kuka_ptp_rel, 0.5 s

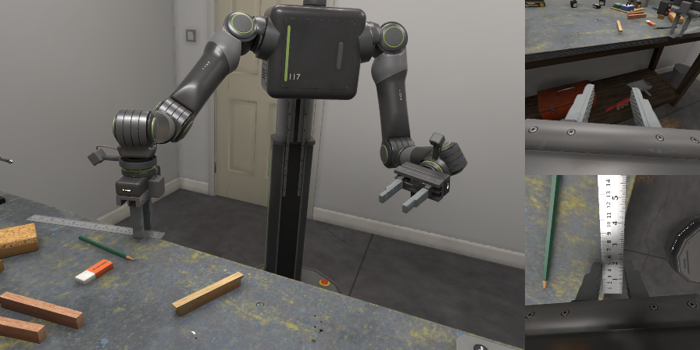R joints 36 35 65 32 -103 98, 586 -458 12, 1 0 -100, -97 24 -1, 30. L joints 18 6 91 66 -65 -59, 595 75 67, 48 -82 -31, -86 -50 0, 48. Torso joints 785. Camera 1309 -327 399, -93 14 -35, 13 99 5

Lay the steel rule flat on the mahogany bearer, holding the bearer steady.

R: PTP_REL {A1 -5.16, A2 1.23, A3 8.98, A4 2.51, A5 -3.00, A6 -5.79}
R: GRIP(31.6)
L: PTP_REL {A1 0.05, A2 -0.02, A3 -0.06, A4 -0.02, A5 0.02, A6 0.01}
